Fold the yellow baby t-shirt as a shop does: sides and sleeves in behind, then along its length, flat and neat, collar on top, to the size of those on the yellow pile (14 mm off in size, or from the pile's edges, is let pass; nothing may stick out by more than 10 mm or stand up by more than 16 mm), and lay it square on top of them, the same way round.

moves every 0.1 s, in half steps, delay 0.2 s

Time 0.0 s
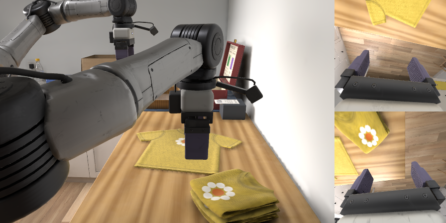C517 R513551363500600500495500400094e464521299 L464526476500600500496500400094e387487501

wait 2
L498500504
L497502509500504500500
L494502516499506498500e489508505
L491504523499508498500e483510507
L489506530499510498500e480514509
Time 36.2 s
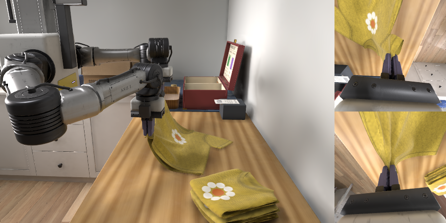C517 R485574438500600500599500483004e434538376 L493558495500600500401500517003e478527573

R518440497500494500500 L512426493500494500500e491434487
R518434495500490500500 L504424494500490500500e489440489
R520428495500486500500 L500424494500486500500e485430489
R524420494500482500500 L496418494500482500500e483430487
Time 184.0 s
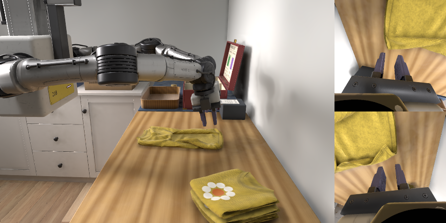C517 R533578466518598497597482482026e467518411 L541578508518598496403518518026e480521571

R445496498501500510500 L449496522501500510500
R453498499501500508500 L456500517501500508500
R464498499501500506500 L466500513503500508500
R472500500501500504503 L473498510
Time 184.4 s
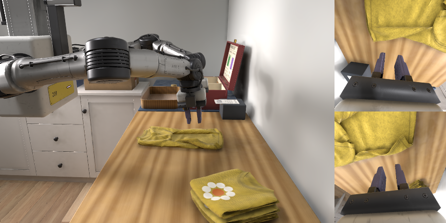C517 R521577465512599498598488482026e464516404 L530577512512599497402512518026e478518580

R478500501501500504500 L481498507501500504500
R484500500 L485500506
hold
R498500500
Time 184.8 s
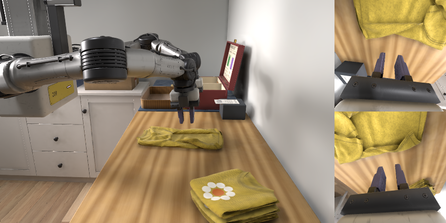C517 R516577465509600498598491482029e463516402 L525577514509600498402509518026e477518583

hold
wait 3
L504502499500502500500
R500500498 L506504499500506500500
R500500498500500502500 L508506499500508502500
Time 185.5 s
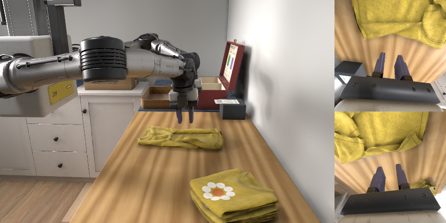C517 R516577465509600498598491482029e463516402 L525577514509600498402509519026e477518583

R499500496 L510506499500508502500
R499500496 L512508498500508500500e503502492
R499502496 L514510498500512500500e504500487
R497502496 L516512496502514502500e504506485
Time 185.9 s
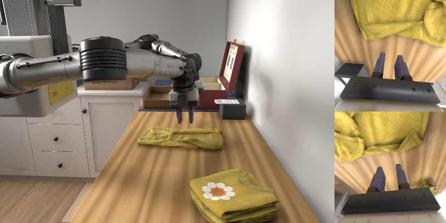C517 R516577465508600498598492482029e463516401 L527578514508600498403508524026e478519581

R497502494 L520514495502518502500
R497500492500500502500 L521516495500520500500
R497502492 L524516497500522500500
R497502492500500502500 L526518496502526502500
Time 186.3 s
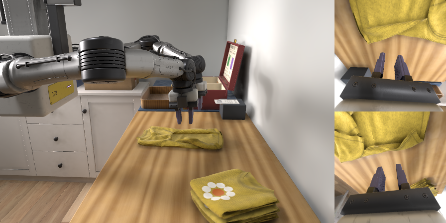C517 R515577464508600498598492482029e463516400 L531581513507600498407507535026e479521578

R497502490500500502500 L529522494502530502500
R496502488 L529524494502532502500
R496502488500500502500 L530524496502534502500
R496502488e495494493 L528524496502536502500
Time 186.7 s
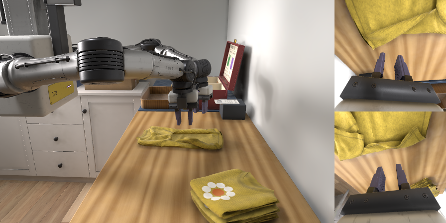C517 R514578462506600499598493481029e462516399 L536585512505600498415506552026e480526573

R496502488500500502500 L527526494502538502500
R494502489501500504500 L525526494502538502500
R494502487 L521528495503538504497
R494502489500500502500 L518526497503538504497
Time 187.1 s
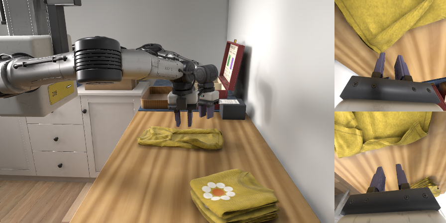C517 R514578459505600499598495481029e461516397 L542590511503600498432503573026e481531565

R496502488500500502500 L516526498502538502500e500514470
R496502488 L512524498502534500500
R496502488500500502500 L510522499502526500500
R496504488500500502500 L506522497500520502500
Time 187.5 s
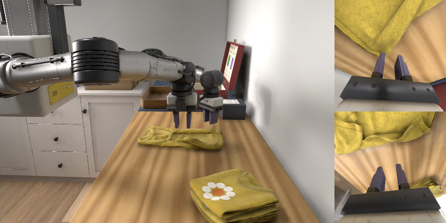C517 R513579457503600499598497481029e460516395 L546596511500600500454500589023e481535559

R497502490500500502500 L504520497500516500500
R497502490500500502500 L504518497500512500500
R497500492 L504514499500510500500
R497502492500500502500 L502514500500508500500
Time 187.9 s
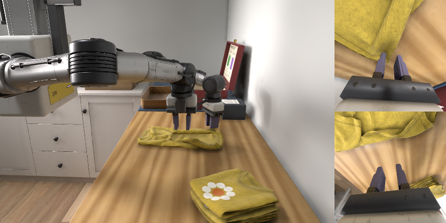C517 R512579455502600499598498482029e459517394 L547600510500600500467500595023e481538556

R497502494 L502512500500506500500
R497502496 L502510500500506500500
R499500496 L502506500500506500500
R499500496 L502506500
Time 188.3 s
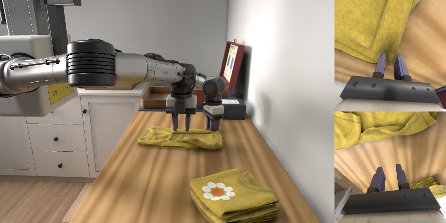C517 R511579453501600500598499481029e458517393 L547603510500600500473500596023e481540554

R500500498500500502500 L500504500500504500500
R498500498 L500504500
L500504500500502500500
hold
